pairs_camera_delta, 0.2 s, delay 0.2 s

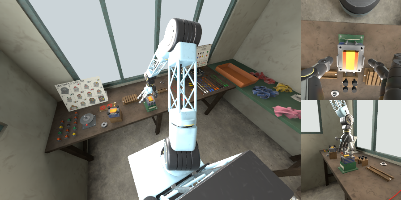R -2 -22 1059, 0 66 75, -93 27 -24, 105, tips 0 -65 176, 30 123 159, 0 63 178, -30 123 159. Camera 925, 0 -65 -76

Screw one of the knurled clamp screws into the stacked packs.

position x=-4 y=-17 z=-10 rotation rx=+0.0 ry=+1.3 rz=+1.5 grip=+1 thumb thumb_x=+0 thumb_y=+0 thumb_z=+0 index index_x=+0 index_y=+3 index_z=-3 middle middle_x=+0 middle_y=+0 middle_z=+0 ring ring_x=+0 ring_y=+3 ring_z=-3
